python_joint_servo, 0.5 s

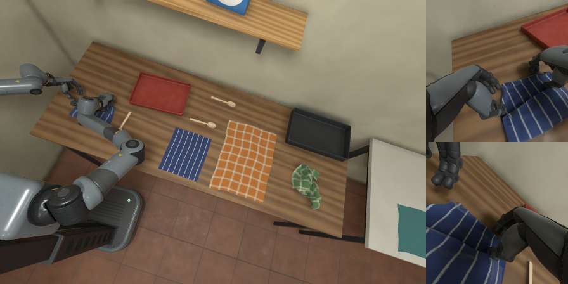R joints 56 29 -78 90 23 -70 86, 604 18 16, 0 0 -100, 100 -3 0, 40, tips 16 19 123, 26 75 124, 6 75 125, -13 40 67. L joints 66 68 -85 102 81 -39 59, 593 172 66, -30 -37 -88, -95 4 31, 36, tips 17 -21 123, 26 -73 124, 6 -73 125, -13 -40 67. Torso joints 708. Base. Camera 139 -585 1146, 35 -2 -94, 24 -96 11
right.servo_j([0.970, 0.505, -1.368, 1.563, 0.402, -1.218, 1.504])
right.gripper.move(0.040)
right.move_thumb(0.016, 0.019, 0.123)
right.move_index(0.026, 0.075, 0.124)
right.move_middle(0.006, 0.075, 0.125)
right.move_ring(-0.013, 0.040, 0.067)
left.servo_j([1.160, 1.190, -1.488, 1.786, 1.406, -0.689, 1.032])
left.gripper.move(0.036)
left.move_thumb(0.017, -0.021, 0.123)
left.move_index(0.026, -0.073, 0.124)
left.move_middle(0.006, -0.073, 0.125)
left.move_ring(-0.013, -0.040, 0.067)
torso.move(0.708)
base.move(0.000, 0.000, 0.000)

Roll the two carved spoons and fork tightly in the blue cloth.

right.servo_j([0.958, 0.511, -1.373, 1.583, 0.385, -1.229, 1.517])
right.gripper.move(0.018)
right.move_thumb(0.018, 0.035, 0.121)
right.move_index(0.025, 0.065, 0.123)
right.move_middle(0.006, 0.064, 0.123)
right.move_ring(-0.013, 0.040, 0.064)
left.servo_j([1.161, 1.187, -1.488, 1.781, 1.410, -0.690, 1.029])
